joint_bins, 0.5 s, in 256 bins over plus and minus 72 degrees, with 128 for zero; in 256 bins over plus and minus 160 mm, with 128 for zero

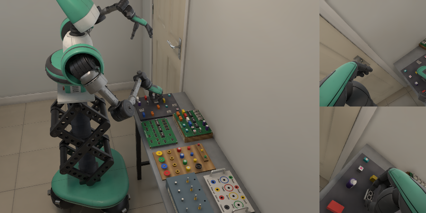R joints 36 15 -66 96 1 -78 66, 454 35 22, 1 0 -100, 100 2 1, 12, tips 15 27 124, 16 64 125, 7 44 69, -10 40 61, -21 39 55. L joints 83 68 -50 134 74 -97 59, 400 201 390, 0 0 -100, -100 0 0, 96, tips 15 12 123, 21 -106 124, 4 -106 125, -13 -107 122, -28 -104 102. Torso joints 300. Base. Camera 30 -1479 1119, 23 77 -59, 96 -27 2

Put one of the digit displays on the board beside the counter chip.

126 128 127 126 126 130 129 0 128 128 128 128 128 128 128 128 125 128 129 126 128 129 126 128 128 128 128 128 128 128 255 128 128 128 128 128 128 128 128 128 128 128 128 128 128 128 128 128 128 128
